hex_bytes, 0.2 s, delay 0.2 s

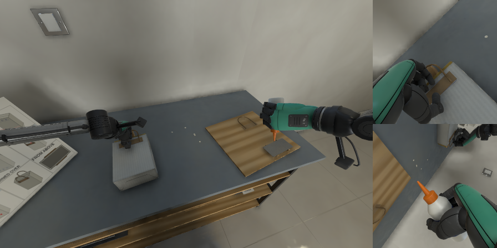R 282 302 369, 9 43 90, -98 20 1, 4, tips 15 33 123, 21 55 124, 4 49 123, -12 51 122, -27 62 109. L -230 448 373, 1 100 -1, 19 -1 -98, 8, tips 17 -32 106, 17 -67 110, 6 -43 75, -10 -40 66, -22 -39 60. Base. Head 0 34. Camera 526, 0 68 73, 100 0 0

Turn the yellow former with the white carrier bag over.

800800800800800800FFF8008008008008008008008008008008008008008008007C77747CF7C6843A8CB3B7F880D7FF800800800800800800800800800800800800800800800800800
